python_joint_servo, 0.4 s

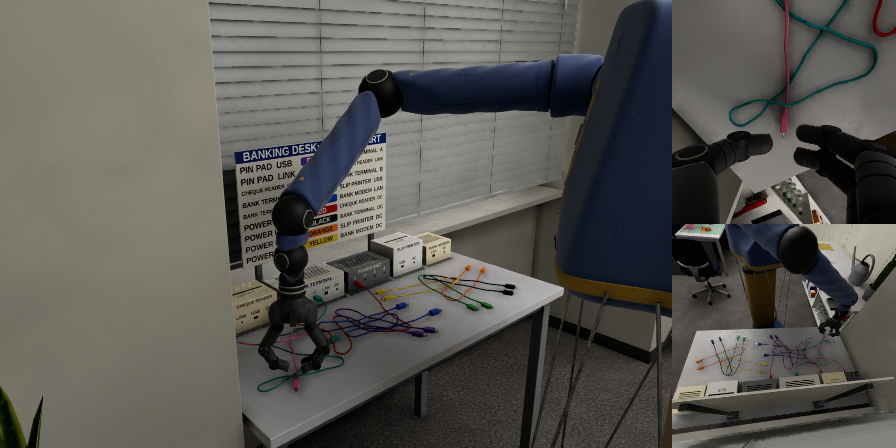R joints 91 0 -125 86 -51 6 -33, 692 180 52, -5 9 -99, -86 -52 0, 25, tips 0 -24 159, 15 23 160, -15 23 160. Torso joints 858. Camera 118 1081 721, 44 -85 -29, -89 -45 -2
arm.servo_j([1.583, -0.008, -2.173, 1.509, -0.883, 0.099, -0.578])
arm.gripper.move(0.025)
arm.move_thumb(0.000, -0.024, 0.159)
arm.move_index(0.015, 0.023, 0.160)
arm.move_middle(-0.015, 0.023, 0.160)
torso.move(0.858)

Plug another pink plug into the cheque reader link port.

arm.servo_j([1.567, -0.022, -2.182, 1.493, -0.882, 0.083, -0.577])
arm.gripper.move(0.024)
